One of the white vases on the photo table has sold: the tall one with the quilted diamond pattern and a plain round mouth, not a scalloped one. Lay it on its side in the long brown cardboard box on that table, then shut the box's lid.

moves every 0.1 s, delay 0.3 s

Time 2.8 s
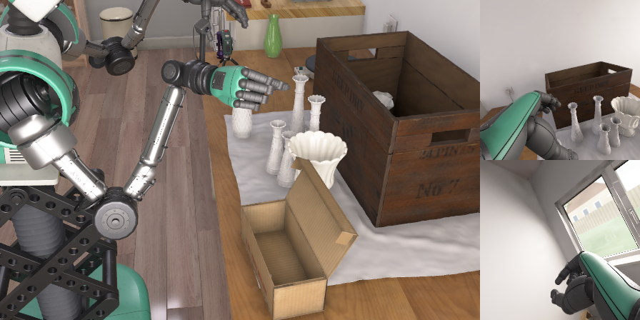C534 R520606474598521498508454412000t516535622i517550622m506544573r490540565l479539559e431678468 L493625599535584460407527476088t515505624i521402625m504402625r488401622l472401605e404657635

R506502530489488487500t499493503i498511504m500500502l500500501 L509518509518503502500
R503502530489488487500m500500502r500500502 L509520509518503502500
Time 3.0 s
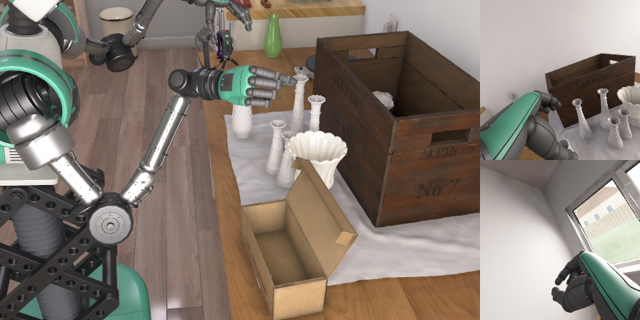C534 R523607480599513505511446417000t516537622i517553623m506544574r490540565l479539559e429679465 L495628602533590470406529482088t515505624i521402625m504402625r488401622l472401605e404655637

R500502530490489486500i499506502 L508521507516503502500
R498502531491489486500 L506520505514502501500
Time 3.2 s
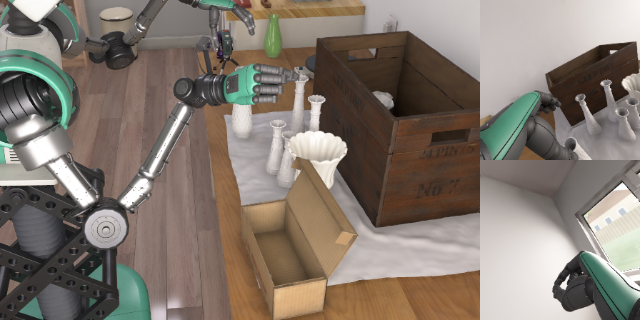C534 R525607487599506512513438423000t516538622i517552623m506544573r490540565l479539559e427680461 L497632604532593482405530488088t515505624i521402625m504402625r488401622l472401605e404654638

R495502532492489485500 L505517504510502501500
R493502533492489485500 L503513503506501500500
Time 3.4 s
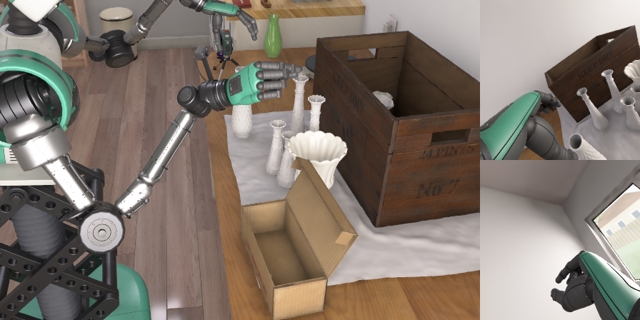C534 R526607493598498520513431429004t515533624i515560626m506544574r490540566l479539560e425680459 L499637606530595493405530494088t515505624i521402625m504402625r488401622l472401605e404653639

R492504534492489485500e503496492 L502508502503501500500
R492505536492489485500e508492489
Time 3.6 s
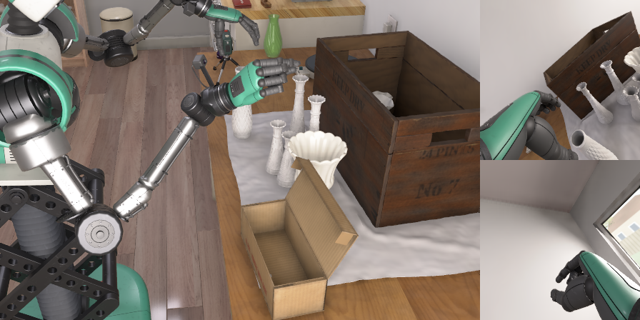C534 R525607500595490528511425435005t515532625i515561626m506544574r490540566l479539560e424680457 L500641608529596502404529498088t515505624i521402625m504402625r488401622l472401605e403653639

R491508539493488486500e512490490
R491511542493487488500e514489492
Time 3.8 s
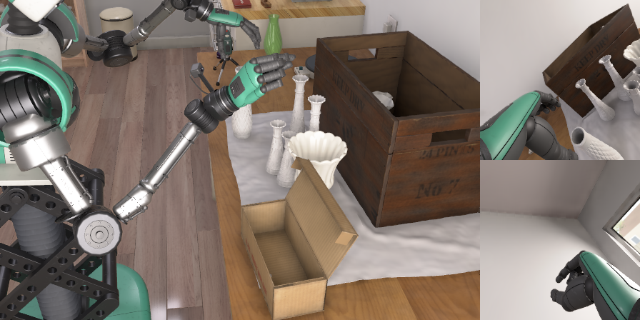C534 R524608508592482536508421440005t515532625i515561626m506544574r490540566l479539560e423680457 L501643608529595505404530500088t515505624i521402625m504402625r488401622l472401605e402653640

R491515544491487491500e515489495
R492518545490488493500e515489498
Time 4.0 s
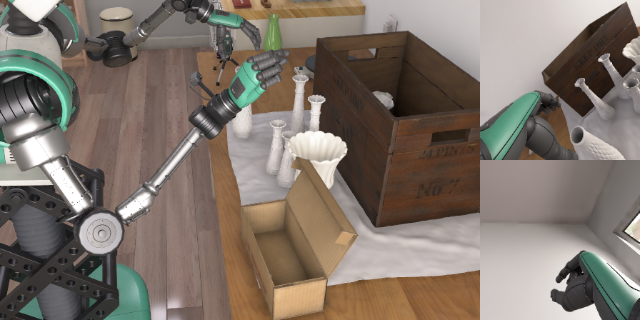C534 R522609516586475544504416445005t515532625i515561626m506544574r490540566l479539560e424679454 L501644609529595505404529501088t515505624i521402625m504402625r488401622l472401605e402653640

R494522546489489497500
R495525546487489500500
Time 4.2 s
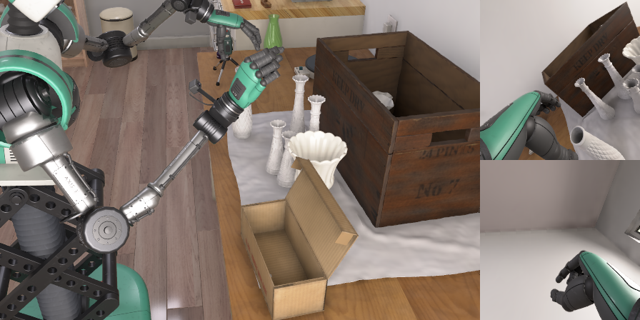C534 R520612525580471553502413450005t515532625i515561626m506544574r490540566l479539560e427677453 L501644609529595505404529501088t515505624i521402625m504402625r488401622l472401605e402653640

R496527545485490503500
R497528542484491505500
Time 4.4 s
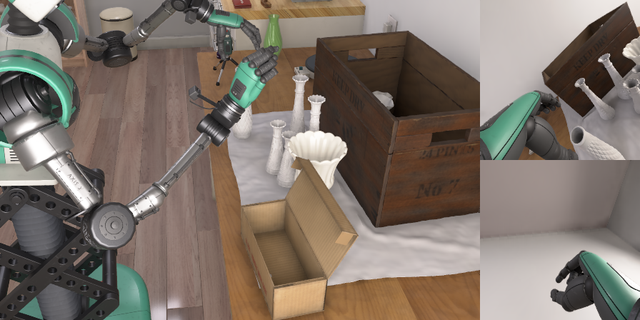C534 R518616535574472561502410457005t515532625i515561626m506544574r490540566l479539560e430675453 L501644609529595505404529501088t515505624i521402625m504402625r488401622l472401605e402653640

R497529540484492506500
R497530538483493507500
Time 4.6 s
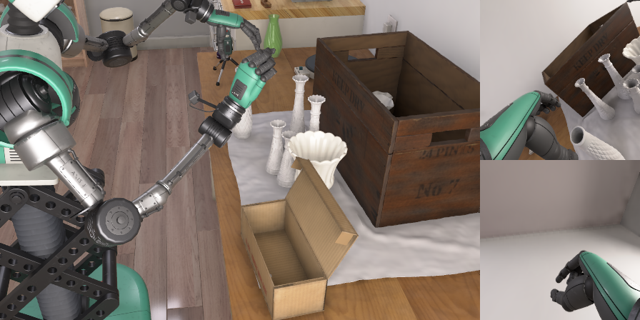C534 R517622544569479569506406466005t515532625i515561626m506544574r490540566l479539560e433673454 L501644609529595505404529501088t515505624i521402625m504402625r488401622l472401605e402653640

R496532535482494508500e502501508
R495531531482495508500
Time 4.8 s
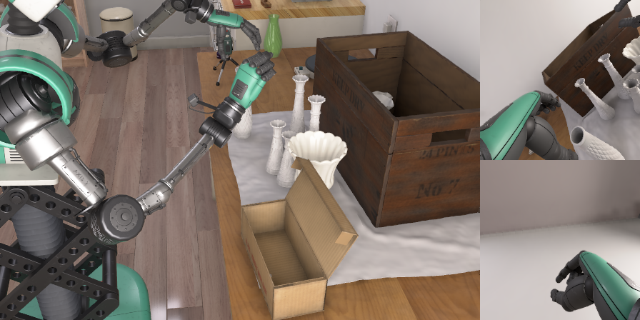C534 R516628553566490574511403477005t515532625i515561626m506544574r490540566l479539560e434673455 L501644609529595505404529501088t515505624i521402625m504402625r488401622l472401605e402653640

R494532528482495508500
R493532526482495508500
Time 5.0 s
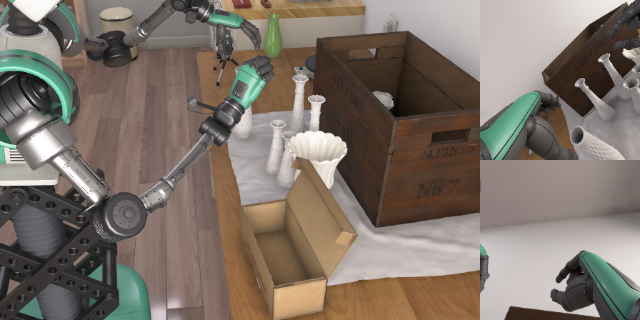C534 R516635561563502578517402489005t515532625i515561626m506544574r490540566l479539560e435673457 L501644609529595505404529501088t515505624i521402625m504402625r488401622l472401605e402653640

R492531524482495507500e462532548
R490532520482495507500e456530556
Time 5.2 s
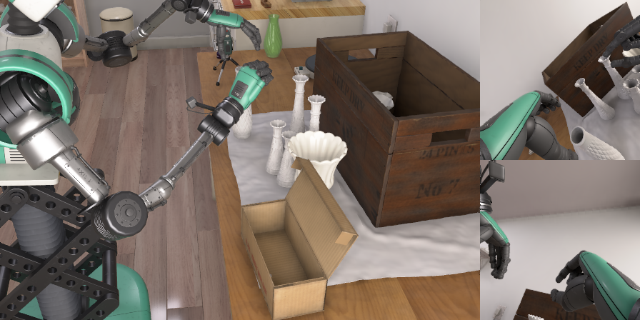C534 R515642567560516579522403502005t515532625i515561626m506544574r490540566l479539560e435673459 L501644609529595505404529501088t515505624i521402625m504402625r488401622l472401605e402653640

R491535516481495508500
R489534514482495507500e486505521
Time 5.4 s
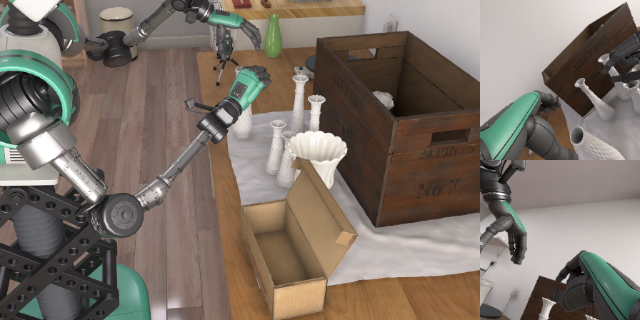C534 R513649573555529578527405516005t515532625i515561626m506544574r490540566l479539560e432677464 L501644608529596505404529501088t515505624i521402625m504402625r488401622l472401605e402653640

R488534512482495507500e499500505
R487532511482495507500e507498496
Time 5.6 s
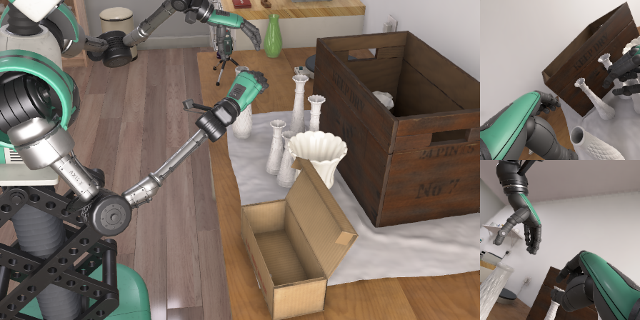C534 R511657577551541575532409528005t515532625i515561626m506544574r490540566l479539560e423684476 L501644609529596505404529501088t515505624i521402625m504402625r488401622l472401605e402653640

R485531509481495507500e512496491
R484530507481495507500e515493488
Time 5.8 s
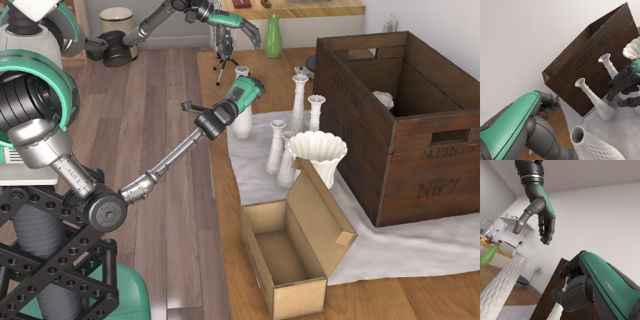C534 R509664580546553571535415541005t515532625i515561626m506544574r490540566l479539560e420685481 L501644609529595505404529501088t515505624i521402625m504402625r488401622l472401605e402653640

R484528504483495506500e516491487
R485525502484495506500e517491488
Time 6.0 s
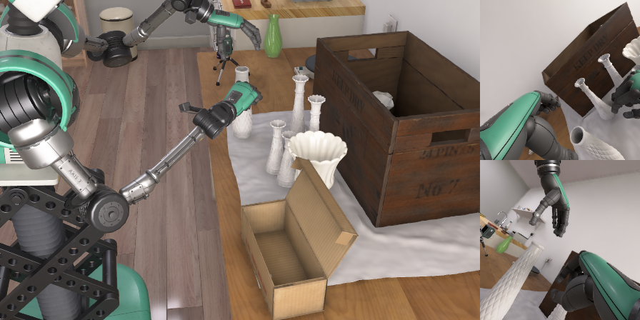C534 R506671581541564565537423552005t515532625i515561626m506544574r490540566l479539560e421685480 L501644608529596505404529501088t515505624i521402625m504402625r488401622l472401605e402653640

R487522501486496505500e516491490
R490518501489497504500e513492493
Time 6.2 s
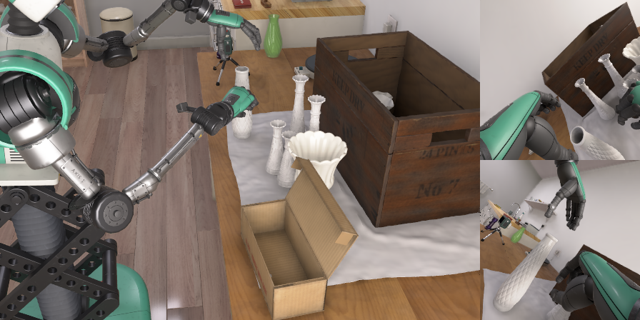C534 R502678582535574557539433563005t515532625i515561626m506544574r490540566l479539560e423683478 L501644609529595505404529501088t515505624i521402625m504402625r488401622l472401605e402653640

R492513501492498503500
R494509500494498502500
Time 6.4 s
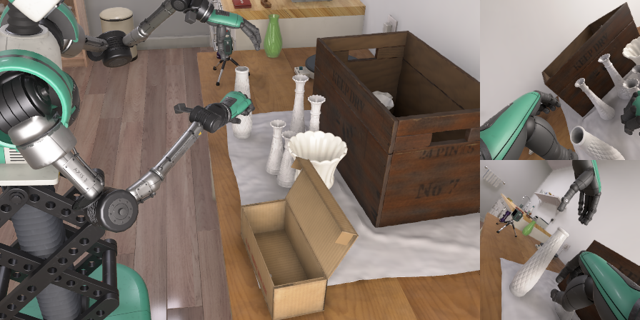C534 R499684582531581549539442571005t515532625i515561626m506544574r490540566l479539560e427682475 L501644609529595505404529501088t515505624i521402625m504402625r488401622l472401605e402653640

R496504500
R498501500499499501500
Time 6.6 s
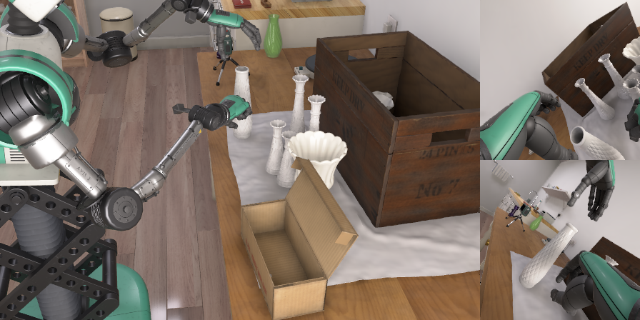C534 R497687582528585544540448576005t515532625i515561626m506544574r490540566l479539560e429680474 L501644609529595505404529501088t515505624i521402625m504402625r488401622l472401605e402653640

hold
hold
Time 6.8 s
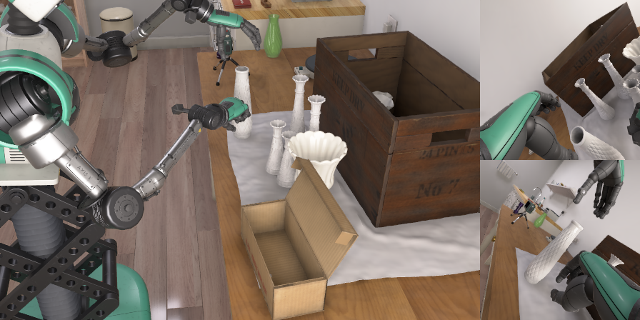C534 R496689582527587541540451578005t515532625i515561626m506544574r490540566l479539560e430679474 L501644609529595505404529501088t515505624i521402625m504402625r488401622l472401605e402653640

R500500500 L500500500t500498500m500501500l500499499
R501502502 L500504500t500494500i500505500m500505500r500505500l500502501
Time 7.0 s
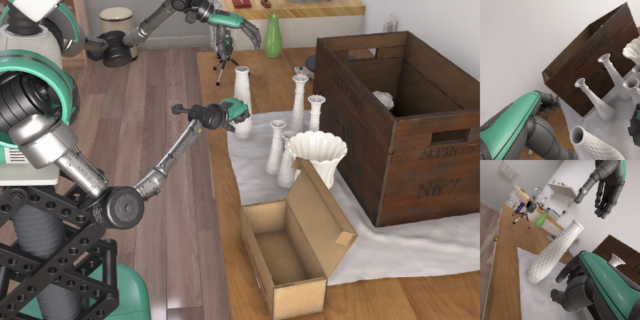C534 R496689582526588541539452578005t515532625i515561626m506544574r490540566l479539560e430679474 L501644609529595505404529501088t515505624i521402625m504402625r488401622l472401605e402653640

R503506504 L501511500l500501501
R505511507e506497503 L502519500t500494500i500505500m500505500r500505500l500499500
R507516510e510494503 L503526500t500494500i500505500m500505500r500505500l501502501
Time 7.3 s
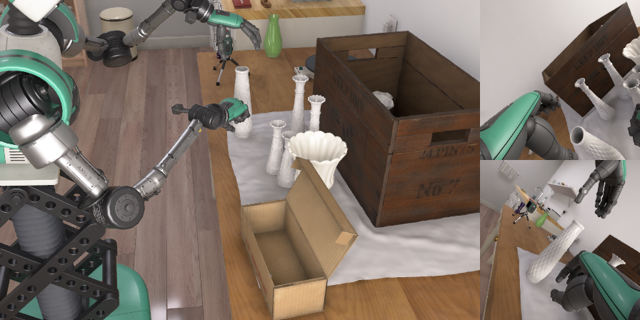C534 R496689582526588541539452578005t515532625i515561626m506544574r490540566l479539560e430679474 L501644609529595505404529501087t515504624i521402625m504402625r488401622l472401605e402653640

R509521513e509494507 L502530500500499500500t500494500i500505500m500505500r500505500l501504502
R510523515500501500500e505496513 L501530500t500495500i500505500m500505500r500505500l500504502
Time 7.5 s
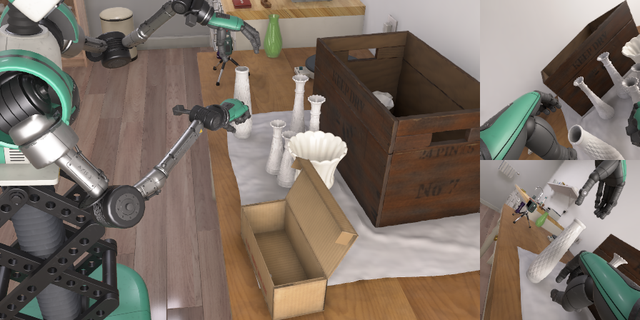C534 R497691583526588541539452578005t515532625i515561626m506544574r490540566l479539560e431679475 L501647608529595505404529501078t515499624i521407625m504406625r488405622l472402605e401654640

R509523514 L500525500t500495500i500505500m500505500r500505500l500504502
R507522512 L500519500t500495500i500505500m500505500r500505500l500504502
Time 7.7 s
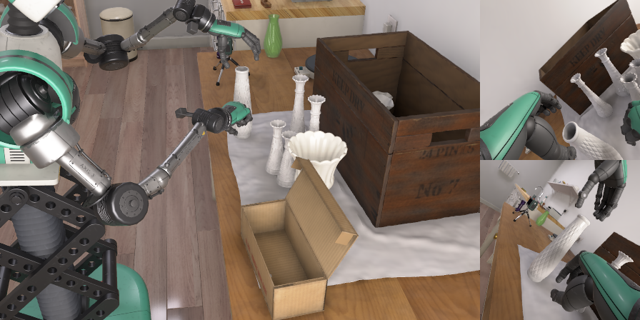C534 R498695585526588541539452579005t515532625i515561626m506544574r490540566l479539560e433678475 L502653609529596505404529500072t515496624i521409625m504409625r488408622l472402606e399656639

R506519508 L500512500t500495500i500505500m500505500r500505500l500504502
R504517506 L500507500t500496500i500505500m500505500r500505500l500505501
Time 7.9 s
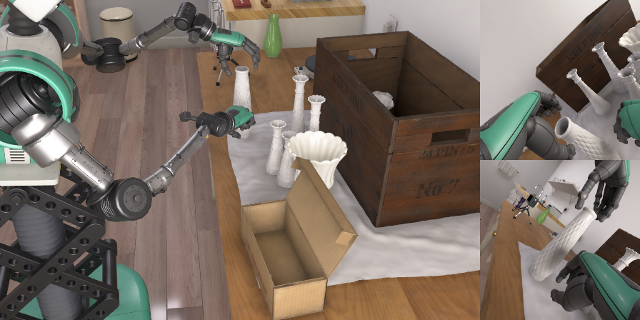C534 R501700588526588540540452578005t515532625i515561626m506544574r490540566l479539560e434677478 L502659609529596505404529500066t515493624i521412625m504412625r488411622l472405607e397658639

R502514503 Lt500496500i500505500m500505500r500505500l500505501
R501512501 Lt500496500i500505500m500505500r500505500l500505500
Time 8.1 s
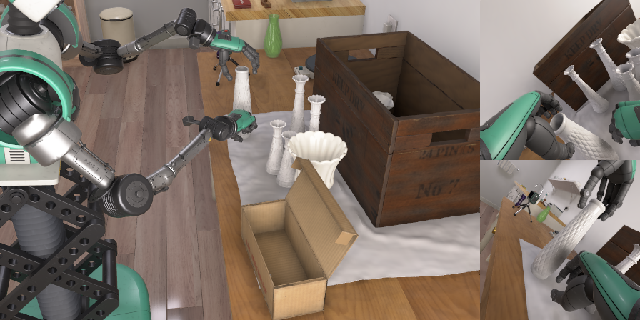C534 R502704591526588540540452578005t515532625i515561626m506544574r490540566l479539560e435677480 L502662609529596505404529500060t515490624i521415625m504415625r488414622l472408608e395660639

R500510500 Li500505500m500505500r500505500l500505500
R500509500 Lt500496500i500505500m500505500r500505500l500504500
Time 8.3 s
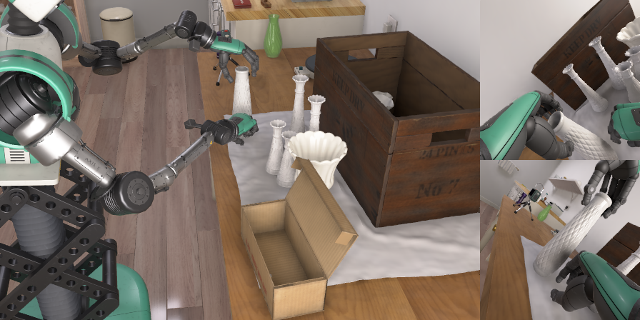C534 R503707592526588540540452578005t515532625i515561626m506544574r490540566l479539560e435676482 L502663609529596505404529500055t515488624i521418625m504418625r488417622l473411609e395660639

R499509500 Li500505500m500505500r500505500l500505500
R500509500499500500500t500495501 Lt500496500i500505500m500505500r500505500l500505500
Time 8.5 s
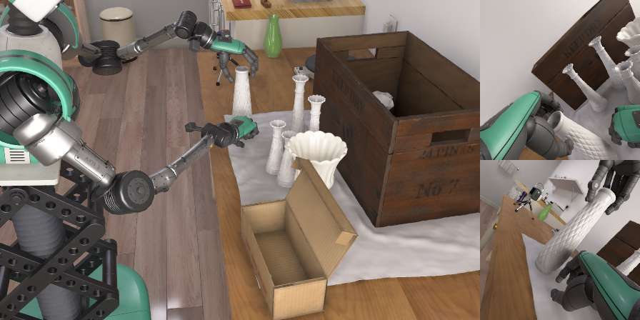C534 R503709592526588541540452578004t515534624i515561626m506544574r490540566l479539560e435676483 L502663609529596506404529500049t515485624i521421625m504421625r488420622l473415609e395660639

Rt500493502 Lt500496500i500505500m500505500r500505500l500505500
R500508500t500491502 Li500505500m500505500r500505500l500505500
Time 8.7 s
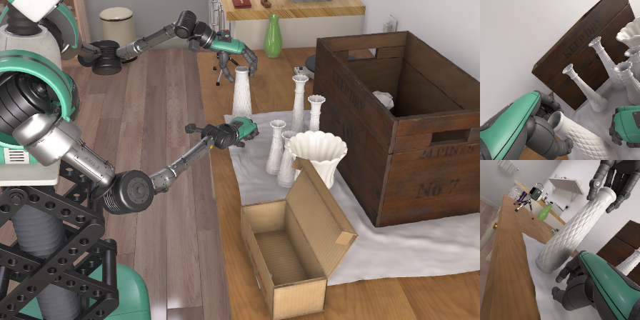C534 R503710592526587541539452578000t515537623i515561626m506544574r490540566l479539560e435676483 L502663608529595506404529500045t515484624i521424625m504424625r488423622l473417609e395660639

Rt500489503 Lt500501500i500505500m500505500r500505500l500505500
Rt500487503 Lt500492499i500504499m500502499r500506500l500507500
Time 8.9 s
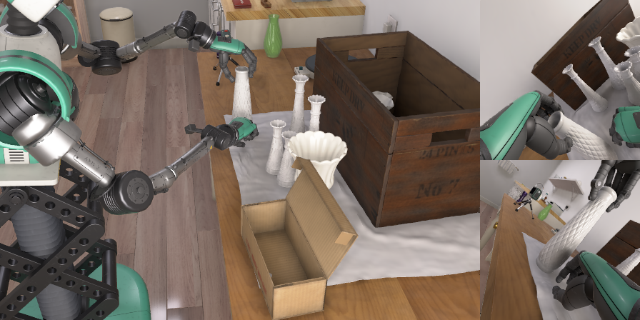C534 R503710592526587541539452578000t515539622i515561626m506544574r490540566l479539560e435676483 L502663608529595506404529500040t515482624i521427625m504427625r488426622l473421609e395660639

Rt500486503 L501501500t502473493i500512497m500505498l500508500
Rt500485504 Lt504457484i499520493m500509496
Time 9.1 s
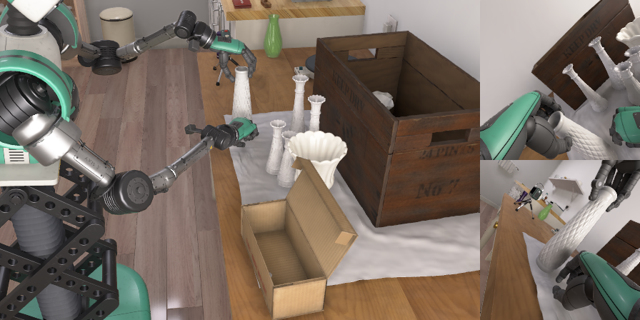C534 R503710592527587541539452578000t515539622i515561626m506544574r490540566l479539560e435676483 L502663609529595506404529500037t515481624i521429626m504429626r488429622l473424609e395660639

Rt500484504 L501498501t505455481i499524492m500512496
Rt500483504 L501492502t505456481i499527491m500516495r500501500l500502500
